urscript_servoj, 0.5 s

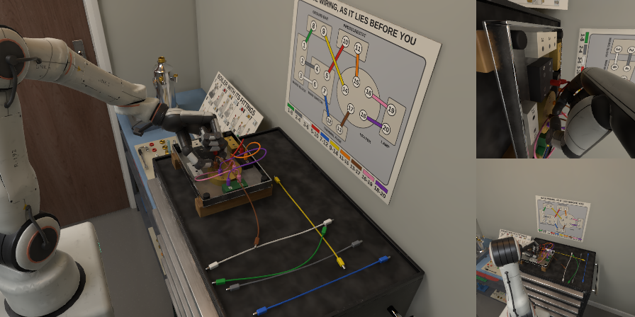R joints -43 6 125 -96 72 39, 536 131 84, 20 -77 -60, 97 25 0, 0, tips 24 53 154, 27 78 157, 10 64 90, -15 61 80, -31 59 73. Torso joints 527. Base. Camera 238 -651 740, 34 72 -60, 91 -42 0
servoj([-0.7590, 0.1123, 2.1883, -1.6738, 1.2548, 0.6849])
rq_move(255)
set_thumb([0.024, 0.053, 0.154])
set_index([0.027, 0.078, 0.157])
set_middle([0.010, 0.064, 0.090])
set_ring([-0.015, 0.061, 0.080])
set_little([-0.031, 0.059, 0.073])
set_torso([0.527])
set_base([0.000, 0.000, 0.0000])

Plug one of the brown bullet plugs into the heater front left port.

servoj([-0.7605, 0.1176, 2.1935, -1.6763, 1.2538, 0.6912])
rq_move(254)
set_thumb([0.024, 0.049, 0.154])
set_index([0.025, 0.084, 0.157])
set_middle([0.008, 0.061, 0.104])
set_ring([-0.015, 0.057, 0.092])
set_little([-0.030, 0.056, 0.083])
set_base([0.000, 0.000, -0.0002])
